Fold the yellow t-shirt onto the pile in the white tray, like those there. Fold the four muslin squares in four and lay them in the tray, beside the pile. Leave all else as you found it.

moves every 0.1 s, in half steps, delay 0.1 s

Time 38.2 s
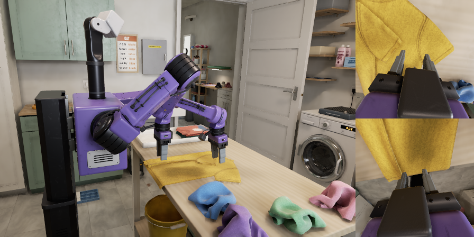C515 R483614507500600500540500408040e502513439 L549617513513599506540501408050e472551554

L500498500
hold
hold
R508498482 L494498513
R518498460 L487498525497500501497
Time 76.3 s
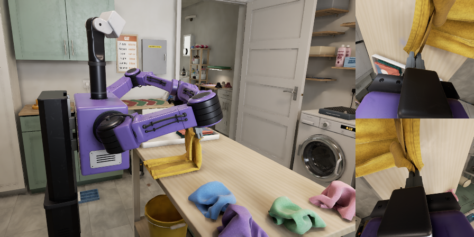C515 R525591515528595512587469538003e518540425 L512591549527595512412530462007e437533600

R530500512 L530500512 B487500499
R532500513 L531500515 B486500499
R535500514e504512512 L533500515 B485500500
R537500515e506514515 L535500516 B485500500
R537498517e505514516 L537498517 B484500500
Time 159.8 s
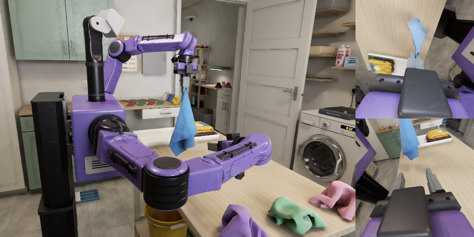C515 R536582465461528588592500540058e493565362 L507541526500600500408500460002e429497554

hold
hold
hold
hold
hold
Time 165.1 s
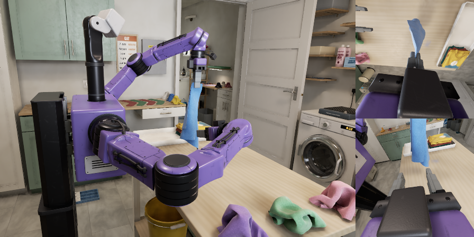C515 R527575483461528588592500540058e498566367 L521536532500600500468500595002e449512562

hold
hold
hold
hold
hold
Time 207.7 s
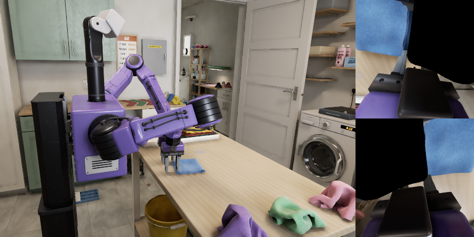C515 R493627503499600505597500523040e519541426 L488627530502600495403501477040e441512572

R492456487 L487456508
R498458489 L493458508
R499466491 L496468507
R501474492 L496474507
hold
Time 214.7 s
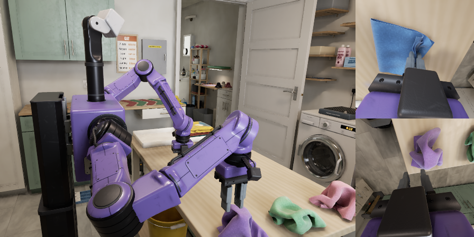C515 R537599393500600501592499540031e470576352 L506631518500600500403500478007e458520558

hold
hold
hold
hold
hold
hold
hold
L501508503
hold
hold
L501506503
hold
hold
L501508503
hold
hold
L501506503
hold
hold
L501508503
hold
hold
hold
L501506503
hold
L501508503
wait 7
L501506503
hold
L502508501
hold
hold
L501506503
hold
hold
hold
L501508503
hold
hold
L502506501
hold
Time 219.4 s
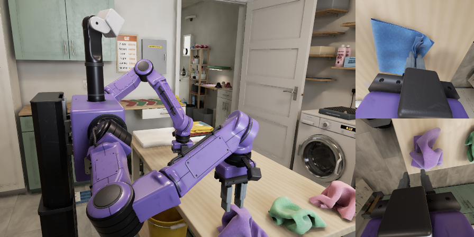C515 R537599393500600501592499540031e470576352 L506631518500600500403500478007e458520558

hold
L503488503
L505474504
L509462503
L508458503500500500495
R498500499 L508456503
L508458503
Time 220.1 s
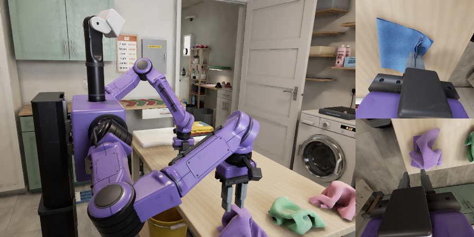C515 R537599393500600501592500540031e470576352 L507626518500600500403500478005e456518559

L506470500
hold
hold
hold
hold
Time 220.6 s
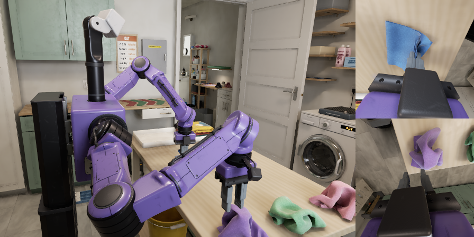C515 R537599393500600501592500540031e470576352 L508620519500600500403500478005e454516560

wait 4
R500502500500502500500 L503482503
R499502497499504502497 L506462508501498498500
R497506497499508502500 L508434520501496496500
R496508494498512499500 L506416532502494494500
R496512494498516499500 L505408548503494492500e442468533
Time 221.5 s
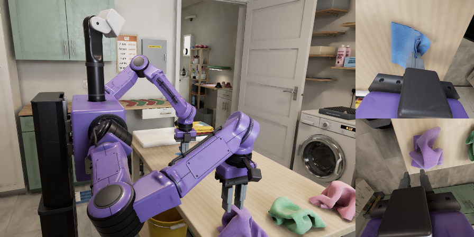C515 R537600392500600500593500538028e470576352 L509616520501600500403501477005e452514560

R496516494498516499500 L499412563503494492500
R496518494500516500500 L493428582503494492500
R496520494500516500500 L487444595504492495500
R498520495500514500500 L478460602504492495500
R497518497500514500500 L474470607
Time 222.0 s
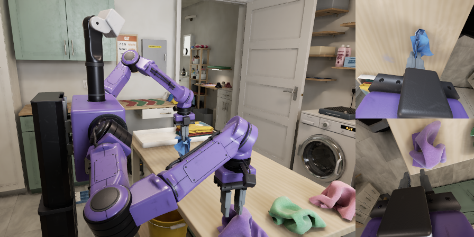C515 R536603391500600500596500527028e467578352 L509599535506600502404506472005e437508570

R497516497500512500500 L469478610501494496500
R497516497500510500500 L469482610501494496500e429512558
R497516497500508500500 L467484609e430516556
R499516497500508500500 L464486610503494497500e429520552
R499516497500510500500 L464488610e431524548
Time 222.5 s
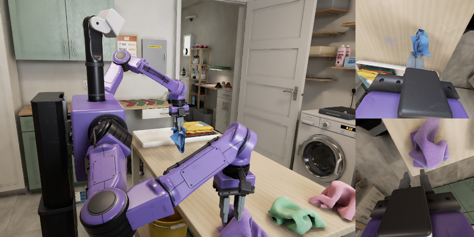C515 R535606390500600500598500520028e466579352 L503594554509600502405509469005e425509580

R499518497500510500500 L462492610503494497500e429526546
R497518497500510500500 L462494610e431530542
R497520497500510500500 L460496609503494497500e431532540
R498520495498510499500 L459500608503494497500
R498520495498510499500 L457502608
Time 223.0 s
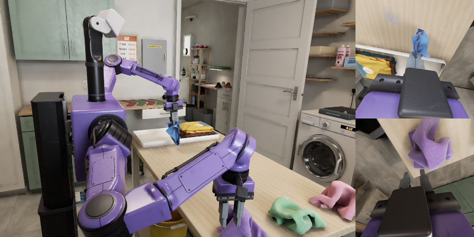C515 R535610390500600500599500513028e465581352 L496593576511599504407512466005e411515589

R498520495500510500500 L456506610503496497500
R497522497500510500500 L456508610503496497500
R497524497500510500500 L457510608503496497500e438568538
R497524497500510500497 L457510608503496497500e438606551
R497524497500512500497 L457514608503494497500e441640556
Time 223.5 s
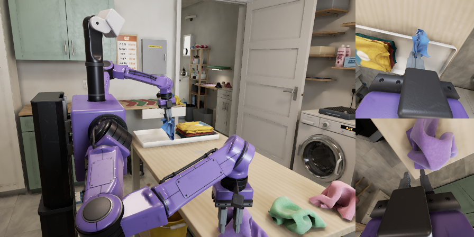C515 R534614389499600500600501506028e463583352 L488593598514599505408515463005e397524596

R497528497500514500500 L457520606503494497500e448652548
R498530495500514500500 L459530594e463642534
R498532495500512500500 L463536578503496499500e472620520
R498528495500510500500 L469538555e478592509
R498522495500510500500 L476536534e482570504
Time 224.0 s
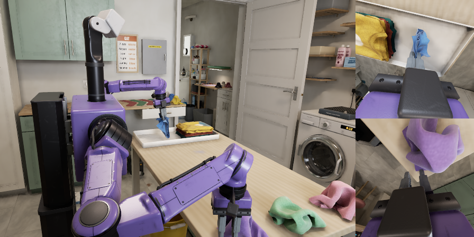C515 R534620388499600500600501497025e461585352 L480598617516599506409517461005e388551605

R499512497 L485526518e491542501
hold
hold
R500502500 L500500500
hold
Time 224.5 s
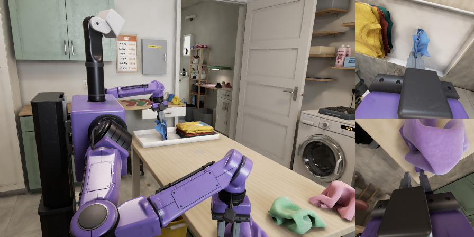C515 R534623388499600500600501493025e460587353 L477603621516598507410517461005e386560606

hold
hold
hold
hold
hold
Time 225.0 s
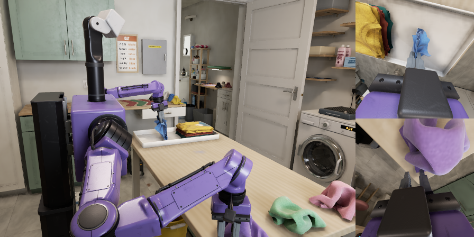C515 R534623388499600500600501493025e460587353 L477602621516598507410517461005e386560606

hold
hold
hold
hold
L506500502501500498500
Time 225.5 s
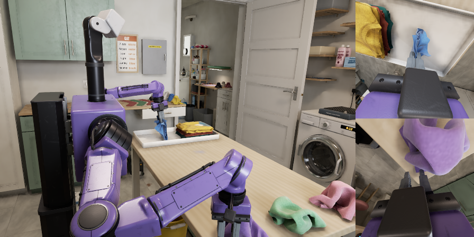C515 R534623388499600500600501493025e460587353 L477603621516598507410517461005e386560606

R501504498498500499503 L513502505502500494500
R501508498 L523508506503500491500
R502512501 L530516506505500485500
R504512501501500498500 L522524503508500482500
R504512501e497504501 L509530499508500482500e475560493
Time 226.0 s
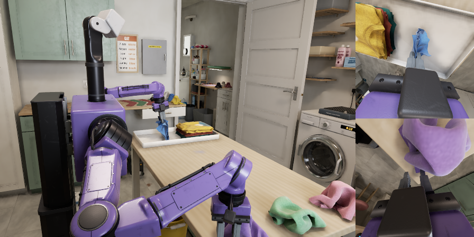C515 R534624387500600499600500493028e460587353 L479604622519598508410521461005e386559606

R504512501e501510504 L494534494508500482500e464574488
R504510501 L482534492507498486500e460572482
R504510499 L475534492506498489500
R504508499 L474532491
R504508501 L472532488
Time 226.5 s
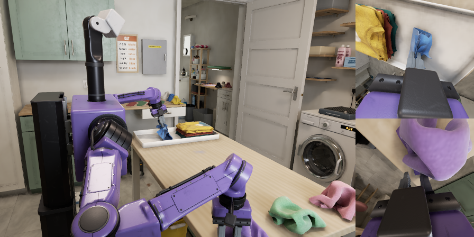C515 R535626388500600500600500493028e460589353 L478611621531594514414534462005e379574602

R504506501 L471532486
R504506501 L471532486
R504506501 L470532488499500504500
R506506502 L472532488495500509500
R506506502 L472534488492500516500
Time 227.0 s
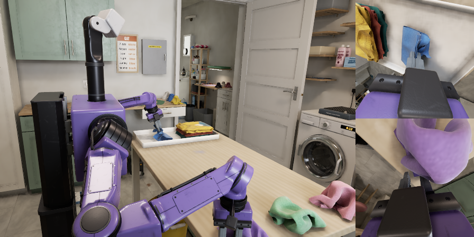C515 R536628388500600500600500493028e461589354 L472617618531594514414534462005e374582599

R506506502 L476536490490500522500
R506506502 L478536490490500524500
R504506501 L482534492488500528500
L486530493486500527500
R502504501 L491526495486500527500
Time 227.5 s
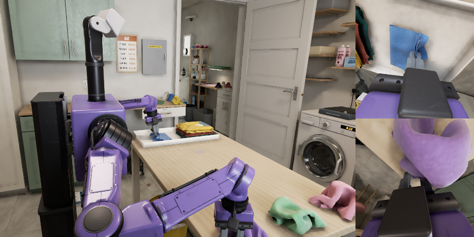C515 R537629388500600500600500493028e461588354 L468624616518598508410520461005e376578601

L494522498490500524500
R502502501 L496516499492500518500
L498510499493500514500
hold
hold
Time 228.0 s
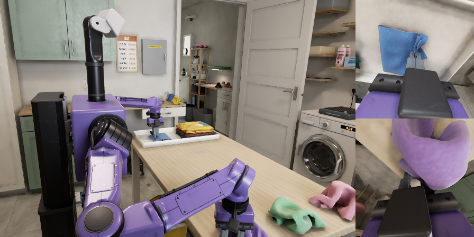C515 R537630388500600500600500493028e462589354 L467628616502600501408502460004e383567605

hold
hold
L494502498499500502514
L491504497499500502524
L485504495
